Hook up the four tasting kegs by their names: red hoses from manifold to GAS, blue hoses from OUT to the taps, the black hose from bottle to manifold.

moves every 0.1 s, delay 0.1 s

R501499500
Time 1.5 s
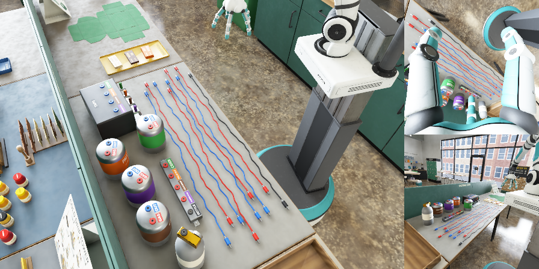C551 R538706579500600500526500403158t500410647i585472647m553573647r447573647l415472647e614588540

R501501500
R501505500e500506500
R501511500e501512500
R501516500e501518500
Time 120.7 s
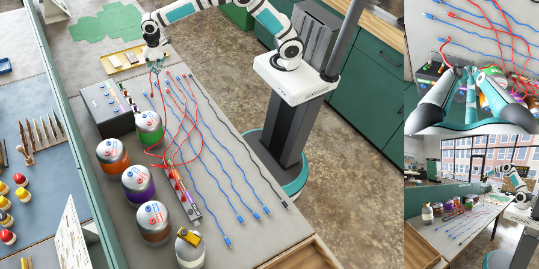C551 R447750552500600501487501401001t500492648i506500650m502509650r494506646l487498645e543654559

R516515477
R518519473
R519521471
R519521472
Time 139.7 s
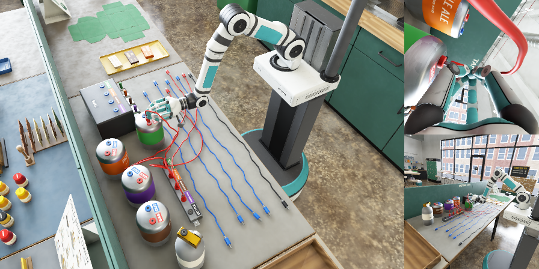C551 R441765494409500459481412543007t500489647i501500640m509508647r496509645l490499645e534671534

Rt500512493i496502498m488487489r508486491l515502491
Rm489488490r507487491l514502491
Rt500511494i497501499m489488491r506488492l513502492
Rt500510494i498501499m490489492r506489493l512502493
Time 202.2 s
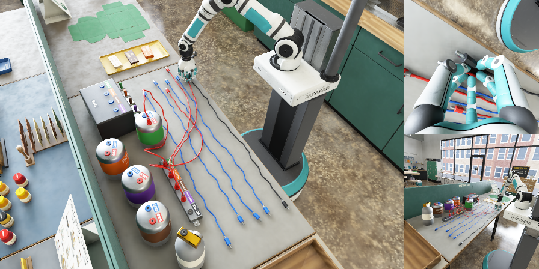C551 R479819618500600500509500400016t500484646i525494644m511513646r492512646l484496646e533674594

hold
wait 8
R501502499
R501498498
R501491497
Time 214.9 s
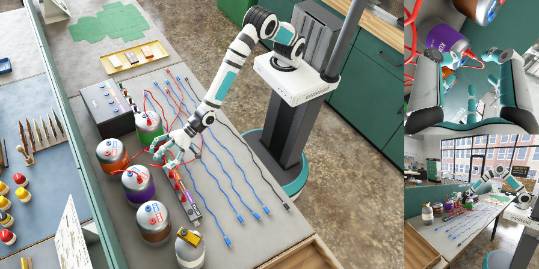C551 R462762432429546447442419508075t500455646i543486647m527536647r474537646l457486647e555662514

R521476548515492502500
R515474556518492503500
R509475561519492503500
R505477563518492503500
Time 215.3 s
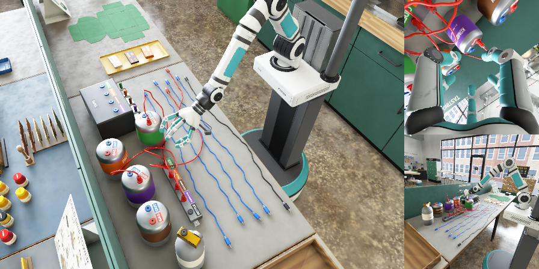C551 R471752453432555451446418482075t500455646i543486647m527536647r474537646l457486647e565646529

R502480564518493503500
R500483565519494503500
R498487565519495502500
R496490566519495501500
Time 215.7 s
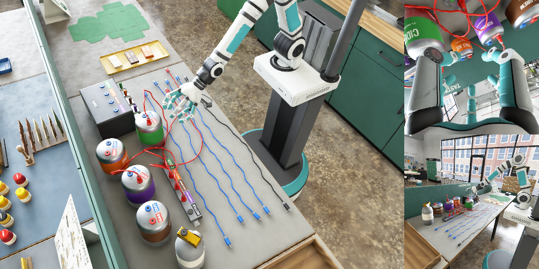C551 R472745481434564460453424455075t500455646i543486647m527536647r474537646l457486647e576637545

R494492567519495501500
R493494569519495500500
R492498569519495498500
R491501569518495497500
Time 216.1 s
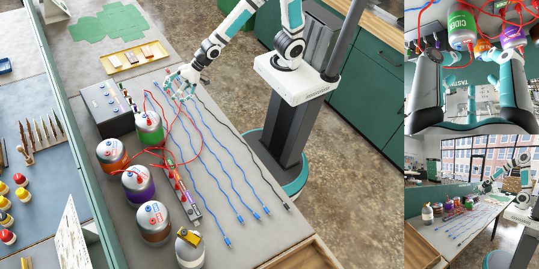C551 R470742509437573475458440432074t500455646i543486647m527536647r474537646l457486647e583633554

R490503569517495496500
R490506568517495494500
R490510567516495493500
R489512566515494492500
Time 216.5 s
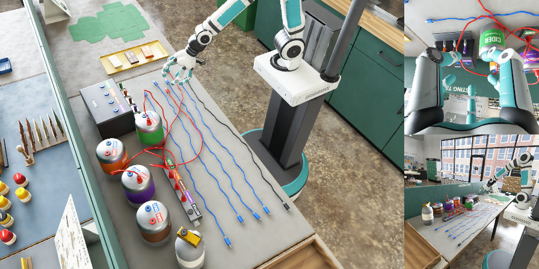C551 R467745538444582489461462416074t500455646i543486647m527536647r474537646l457486647e583633559

R490515565514493490500
R490517564513492489500
R489520563511491489500
R489523562510491488500
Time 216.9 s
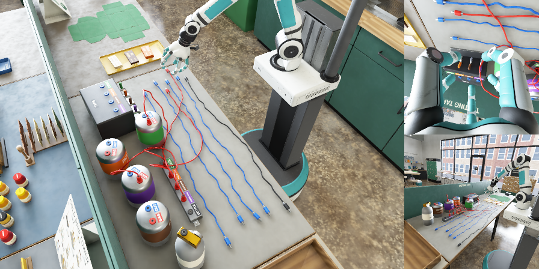C551 R463752566458591500468485406074t500455646i543486647m527536647r474537646l457486647e574635563

R490526561508490488500
R490529559506489488500
R491532557505488488500
R491534554504487488500
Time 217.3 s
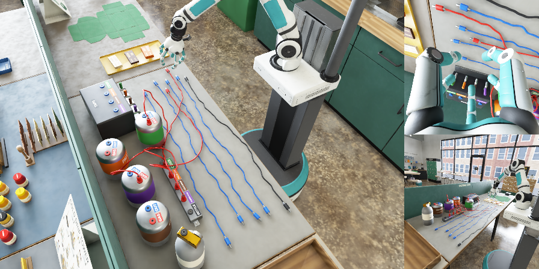C551 R459765592475597504483500401074t500455646i543486647m527536647r474537646l457486647e558643571

R491537552502486489500
R492540549501485490500
R493543545500485491500
R494543539499485492500
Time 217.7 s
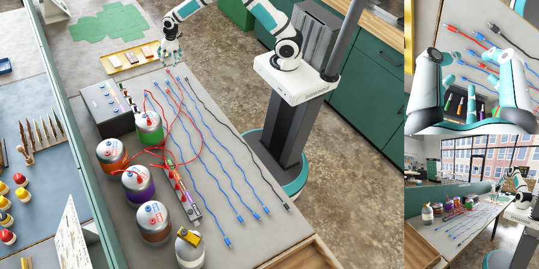C551 R455783615491600502506503400074t500455646i543486647m527536647r474537646l457486647e541659584

R496539529499488494500
R498532518500492496500
R500521508500496498500
R501511502
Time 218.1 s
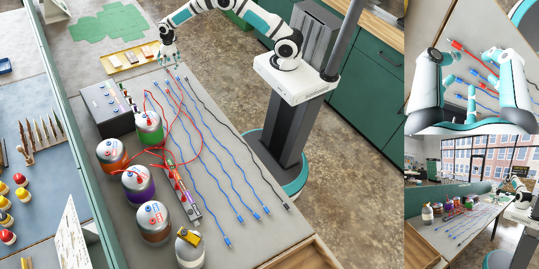C551 R453799626501600500522499403074t500455646i543486647m527536647r474537646l457486647e531677593

R501504500
hold
hold
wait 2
R502498499
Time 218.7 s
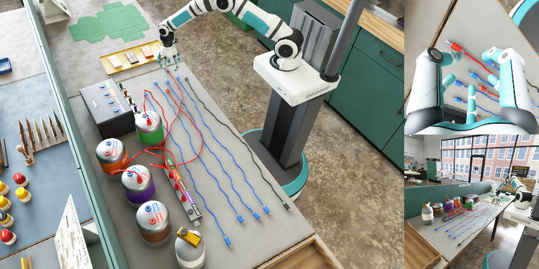C551 R453802626500600500522499403074t500455646i543486647m527536647r474537646l457486647e530680594

R502498498
hold
hold
hold
R502511505t500502500i497501500m498498500r501498500l503501500
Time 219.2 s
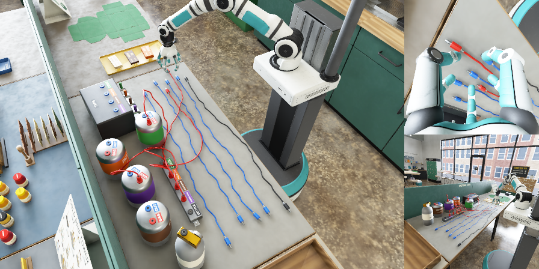C551 R453801626500600500522499403074t500455646i543486647m527536647r474537646l457486647e530680594

R502523510t500506500i494502500m496495500r503495500l506502500
R501529510t500509500i491503500m494493500r505493500l509503500
R501529508501500501500t500511500i489504500m493491500r506491500l511504500
R502525505t500511500i489504500m493490500r507491500l511504500
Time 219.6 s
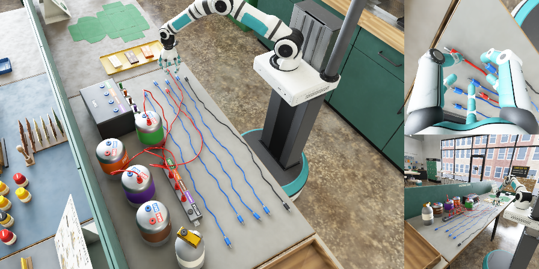C551 R453810629501600499522499403065t500460646i538487647m524533647r476533646l462487647e528686596

R502518502t500511500i488504500m493490500r507491500l512504500
R501512500t500511500i488504500m493490500r507491500l512504500
R501508499t500512500i488504500m493491500r507491500l512504500
Rt500512500i488504499m494491500r507490500l512504499
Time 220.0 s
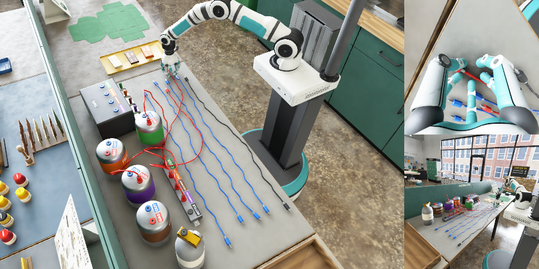C551 R454819631500600500522500403038t500473647i525492647m515520646r484523647l474492647e526692598

R502503499t500512500i489503500m493491500r507490500l502500500
Rt500507499i494502500m497496500r506491500l499498499
Rt500507499i495501500m496496500r503495500
Rt500504498i495502497m496496497r504496497l507502497
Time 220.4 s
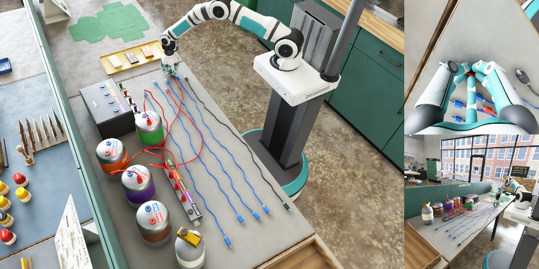C551 R453819631499600500522501403015t500485647i513496647m510511647r490513647l479494647e526693598

Rt500512493i484505490m489487490r510487490l519506491
Rt500519487i475508481m483479481r517479481l529509483
Rt500521486i474509480m482477479r519477479l529508481
Ri479507483l525506483
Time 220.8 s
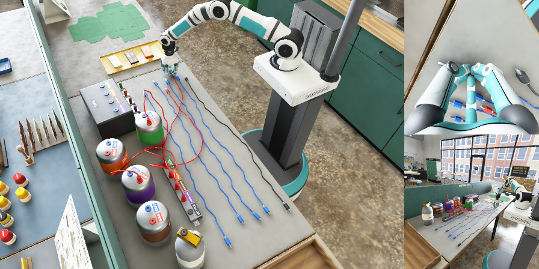C551 R453819631499600500522500403009t500488646i506498643m508508646r491510646l486497644e526693598

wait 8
R502501500
R502496499
R502490498
R501479496t500516490i482506486m484482483r515481484l520504487
